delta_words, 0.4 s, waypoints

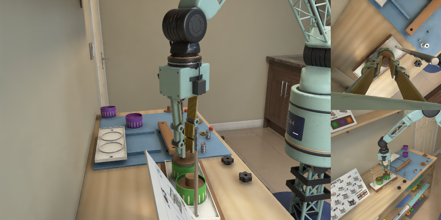R 47 357 719, 0 100 1, 72 0 70, 28. Camera 486, -1 32 95, 100 3 0

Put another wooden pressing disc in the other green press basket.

R down 12 away 1 close 9
